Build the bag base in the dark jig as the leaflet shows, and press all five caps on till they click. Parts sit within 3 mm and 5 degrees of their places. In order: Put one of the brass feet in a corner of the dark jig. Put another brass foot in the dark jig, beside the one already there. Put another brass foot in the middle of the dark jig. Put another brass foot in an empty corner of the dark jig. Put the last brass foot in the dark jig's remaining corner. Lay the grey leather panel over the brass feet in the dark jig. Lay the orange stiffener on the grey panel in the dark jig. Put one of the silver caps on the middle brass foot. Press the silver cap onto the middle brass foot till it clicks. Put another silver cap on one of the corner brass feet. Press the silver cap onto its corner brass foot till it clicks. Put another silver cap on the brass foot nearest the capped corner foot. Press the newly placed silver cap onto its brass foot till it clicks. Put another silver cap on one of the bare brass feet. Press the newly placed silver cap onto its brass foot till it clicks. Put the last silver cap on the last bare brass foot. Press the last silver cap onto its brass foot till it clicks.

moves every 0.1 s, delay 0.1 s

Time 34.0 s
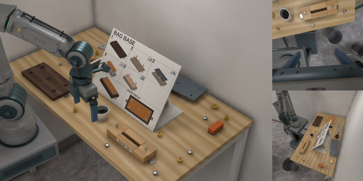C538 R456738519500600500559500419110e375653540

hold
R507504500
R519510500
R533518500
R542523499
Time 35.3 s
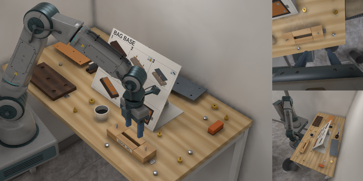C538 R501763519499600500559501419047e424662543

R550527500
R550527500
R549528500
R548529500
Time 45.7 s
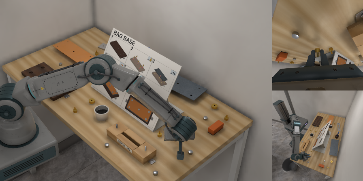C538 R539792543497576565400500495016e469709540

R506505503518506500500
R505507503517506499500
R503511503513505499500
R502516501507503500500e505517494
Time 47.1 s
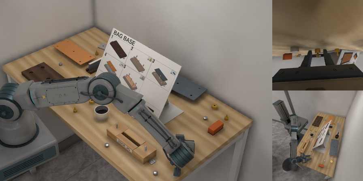C538 R542798544505554584400500505035e473721529

R500499500499500500500
R500499499495500500500
R500500500490500500500
R499500500485499501500
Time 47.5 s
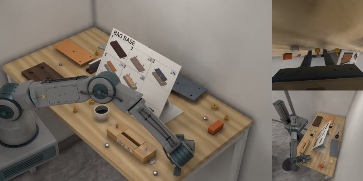C538 R542798544505556583400500505035e473719530

R499500500482499501500
R500500499481500501500
R500499499481500501500
R500500499480500501500
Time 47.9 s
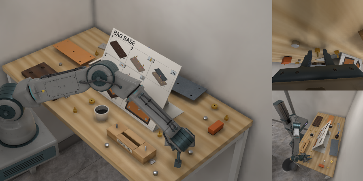C538 R542798544504574567400501505035e471713539

R500500500480500501500
R500501500480500501500
R500501500481500501500
R499502500481500501500
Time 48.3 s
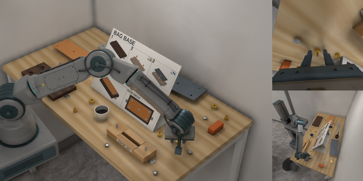C538 R542798544502590544400500505035e469708551

R499501500480500501500
R500501499480500501500
R500502499481500501500
R500502500484500501500
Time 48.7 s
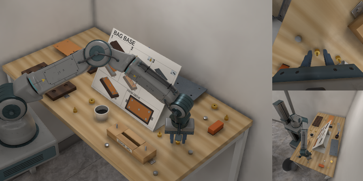C538 R542799543501598518400500505035e466707564

R500501501488500501500
R500500500
R500500499498500500500
hold
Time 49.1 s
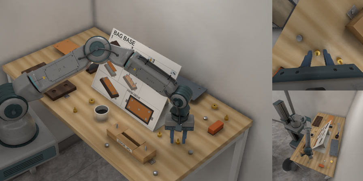C538 R542799543500600500400500505035e465709572

hold
R500501501
R501502501500500500465
hold
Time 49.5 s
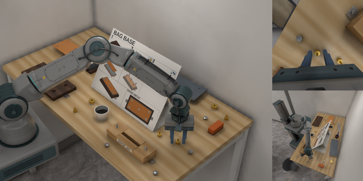C538 R542800543500600500400500505035e465709572

hold
hold
R500498500
R497487500e496495504
R493476500
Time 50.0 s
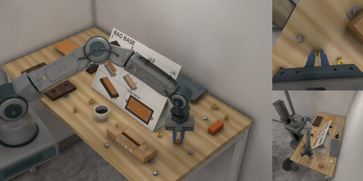C538 R542800543500600500400500505016e465710572

R484471503500497500500
R475473506500495500500
R465476512499491501500
R457480519499488501500
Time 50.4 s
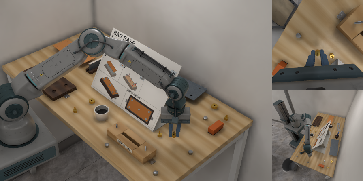C538 R536790545500600500400500501016e459701575

R453486526500485501500
R452490530500485500500
R453494534500484501500
R454497536500484501500
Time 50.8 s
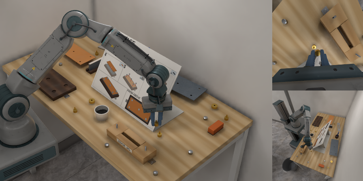C538 R517783554501600500402500482016e443685582

R455499537500485501500e461478512
R455500537500485500500
R456500538500485500500
R457501537500485500500
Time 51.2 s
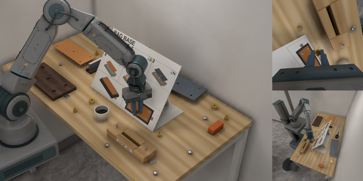C538 R498783569500600500408500460016e427675586

R457501538500485501500
R456501538500484501500
R455501538500484500500
R455501537500485500500
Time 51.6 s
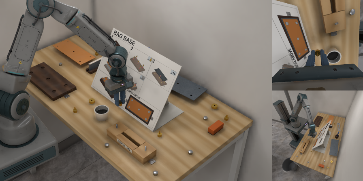C538 R480783585500600500419500441016e412668586

R455501537500485501500
R456501536500485501500
R455501536500485500500
R454500535500484500500e474494498
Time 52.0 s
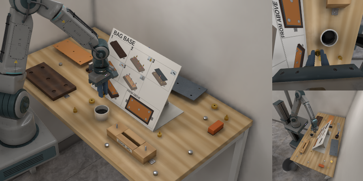C538 R461784600500600499434500425016e400664584

R453500535500484501500e475496499
R454502535500485501500
R454504535501485500500
R454505534501485500500
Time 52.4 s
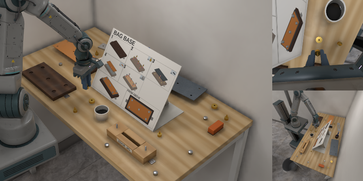C538 R442784615500600499453499412016e389662584

R456507531500488500500
R462510528500491500500
R471510522
R481509515500498501500
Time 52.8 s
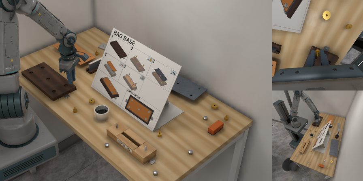C538 R424787628501600499469500405016e382663586

R490505507
hold
R500500500501500500500
hold
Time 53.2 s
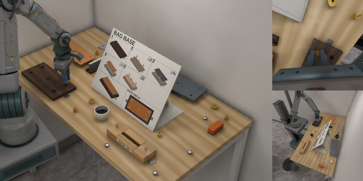C538 R419789632500600499471499404016e380664589

R500500500
R499500500
R496505502
R493510505
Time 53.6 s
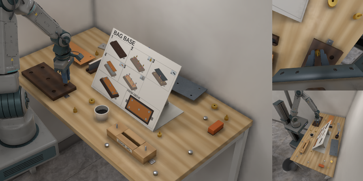C538 R419789632500600500471500404016e380664589

R493513505
R496513502
R499511500
R501508500
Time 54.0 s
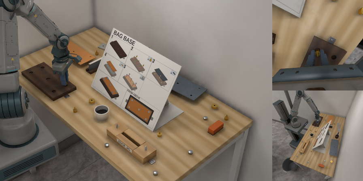C538 R416794634500600500471500404016e380667593

R501504500
hold
hold
R500500500500500500511
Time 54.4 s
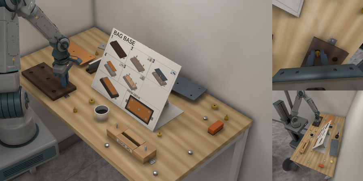C538 R416797633500600500471500404016e381668594

hold
hold
hold
R500498500
R500488500
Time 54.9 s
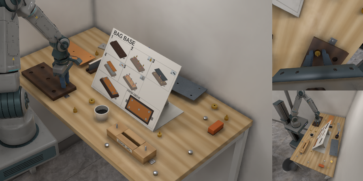C538 R416797634500600500471500404027e381668594

R501476499
R506472494
R513476489500501500500
R522481482500504500500
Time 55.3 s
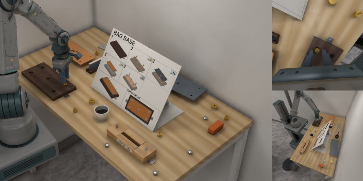C538 R418788632500600500471500404027e380664588

R530485475499506500500
R537488469499508500500
R541491467500509500500e513496491
R543494465500510500500
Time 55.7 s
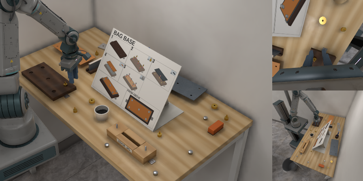C538 R431782621500600500462500408027e384661581

R543496464500510500500
R543498463500510500500
R543499463500510500508
R543499464499510500500
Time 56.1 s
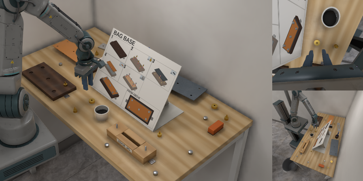C538 R449780606500600500449500414027e391660579

R544500465499510499500
R544500464499510499500
R543500463500510500500
R543500463500509500500
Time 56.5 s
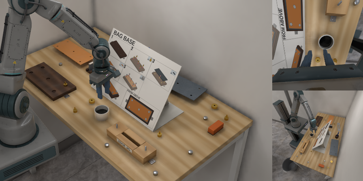C538 R467780592500600499437500422035e401662581

R543500464500509500500e530512507
R543500464500509499500
R543500464500510499500
R543501464500510500500
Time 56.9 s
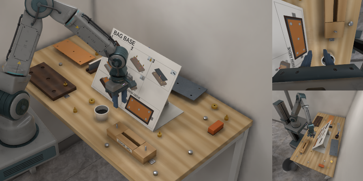C538 R485780577500600500427500431035e414667583

R543501464499510500500
R544503466499509500500
R544505467500509499500
R544509471500509499500
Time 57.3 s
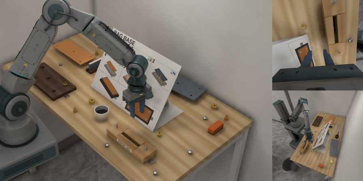C538 R503781562499600499419499442035e429674582

R543513476500508500500
R537519485500506500500
R530523492500505499500e528529500
R519526498500503499500
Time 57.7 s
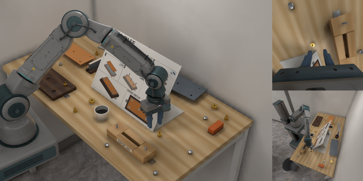C538 R520787553499600500413499451035e445686579

R510527501
R504525501
R501521500
R500512500
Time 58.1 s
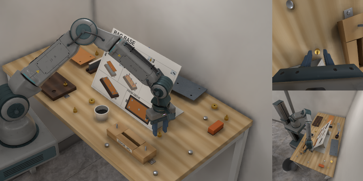C538 R524798554500600500412499453035e452694580

R500504500
hold
hold
R500500500500500500465
hold
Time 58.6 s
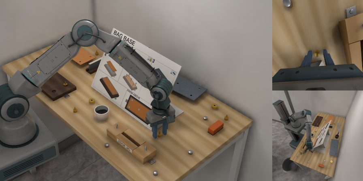C538 R524800553500600500412500453035e454696580

hold
hold
R499497500
R498487500
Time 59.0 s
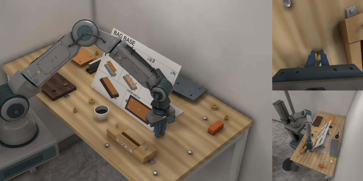C538 R524800553500600500412500453016e454696580

R495476499500499500500
R486470500500497500500
R477471502500496500500
R467474509500493500500
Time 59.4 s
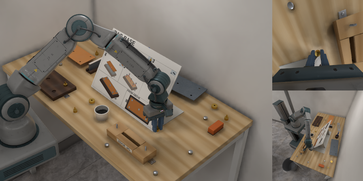C538 R520790553500600500413500450016e449690579

R460477515500490500500
R454481522500487501500
R452486526500487501500e457472505
R452490529500487501500
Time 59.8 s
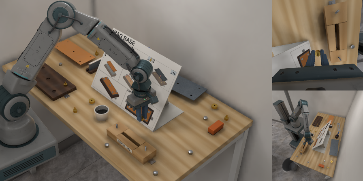C538 R503781560500600500422500438016e434677580

R453493531500487500500
R453494532500487500500
R453495532500487501500
R453497532500487501500
